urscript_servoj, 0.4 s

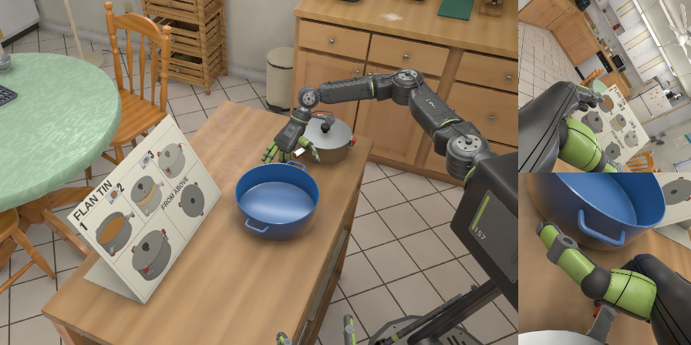R joints 74 97 -85 79 120 -60 -55, 358 -591 18, -10 -3 -99, 88 47 -11, 0, tips 115 41 51, 21 47 121, 5 48 120, -17 145 98, -39 123 85. L joints 52 34 -22 88 99 -47 58, 596 116 312, -3 -100 9, -100 4 6, 96, tips 15 12 123, 21 -106 124, 4 -106 125, -13 -107 122, -28 -104 102. Torso joints 372. Base. Camera 799 441 1031, -22 -69 -69, -95 30 0
servoj([1.2967, 1.6859, -1.4917, 1.3765, 2.0913, -1.0515, -0.9565]) # right
rq_move(255) # right
set_thumb([0.115, 0.041, 0.051]) # right
set_index([0.021, 0.047, 0.121]) # right
set_middle([0.005, 0.048, 0.120]) # right
set_ring([-0.017, 0.145, 0.098]) # right
set_little([-0.039, 0.123, 0.085]) # right
servoj([0.9161, 0.5860, -0.3769, 1.5432, 1.7247, -0.8122, 1.0118]) # left
rq_move(0) # left
set_thumb([0.015, 0.012, 0.123]) # left
set_index([0.021, -0.106, 0.124]) # left
set_middle([0.004, -0.106, 0.125]) # left
set_ring([-0.013, -0.107, 0.122]) # left
set_little([-0.028, -0.104, 0.102]) # left
set_torso([0.372])
set_base([0.000, 0.000, 0.0000])

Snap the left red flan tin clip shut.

servoj([1.3070, 1.7116, -1.4540, 1.3834, 2.0790, -1.1014, -0.9481]) # right
rq_move(254) # right
set_thumb([0.116, 0.041, 0.051]) # right
set_middle([0.005, 0.048, 0.119]) # right
set_ring([-0.018, 0.145, 0.098]) # right
servoj([0.9157, 0.5860, -0.3766, 1.5425, 1.7252, -0.8124, 1.0110]) # left
set_base([0.000, 0.000, 0.0005])
